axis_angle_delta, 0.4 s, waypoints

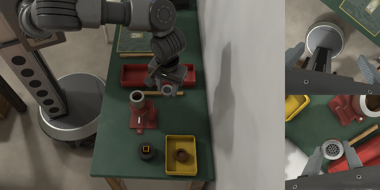R 427 -620 943, 0 0 -100, -69 72 0, 43. L 315 -29 1031, 0 0 -100, 0 -100 0, 110. Base. Camera 239 -1069 1618, 13 56 -82, 94 -32 -7

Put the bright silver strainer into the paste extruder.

right position: -7.7 -0.4 5.4; rotation: 0.26 0.95 -0.14 0.4; gripper: 2.8
left position: 0.0 0.0 0.0; rotation: -0.35 -0.94 -0.05 0.1
base: 0.0 0.0 0.0
